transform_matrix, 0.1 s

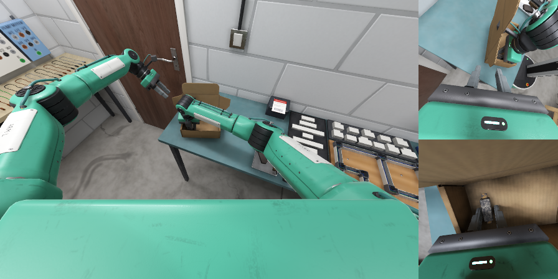R 654 106 17, 17 -1 -99, -5 -100 1, 28. L 747 229 186, -14 -64 -76, -99 4 15, 35. Base. Head 0 56. Camera 128 2 671, 55 0 -83, 0 -100 0
right matrix: 0.985 -0.050 0.167 0.654 -0.048 -0.999 -0.014 0.106 0.167 0.006 -0.986 0.017; gripper: 0.028
left matrix: 0.069 -0.988 -0.139 0.747 -0.770 0.036 -0.637 0.229 0.635 0.151 -0.758 0.186; gripper: 0.035
base: 0.000 0.000 0.000
head: -0.001 0.978

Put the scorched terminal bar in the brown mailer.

right matrix: 0.985 -0.050 0.167 0.655 -0.048 -0.999 -0.014 0.106 0.167 0.006 -0.986 0.044
head: -0.002 0.979
